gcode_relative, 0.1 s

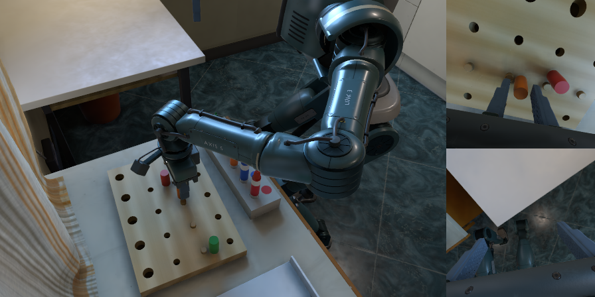R 372 -187 222, 0 0 -100, 0 -100 0, 110. L 428 349 57, 0 0 -100, 36 -93 0, 33. Base. Camera 375 849 727, -6 -67 -74, -100 7 1

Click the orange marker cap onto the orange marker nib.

T2 G91 G1 X0.0 Y0.0 Z-1.6
